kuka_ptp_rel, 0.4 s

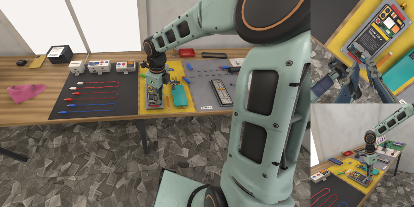R joints -15 31 31 103 -22 54 -26, 407 290 63, 0 -6 -100, 99 -15 0, 18. Torso joints 219. Base. Camera -10 160 595, 57 20 -79, 33 -94 0

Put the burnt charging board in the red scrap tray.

PTP_REL {A1 3.65, A2 1.80, A3 6.46, A4 0.09, A5 -3.40, A6 -1.07, A7 -22.55}
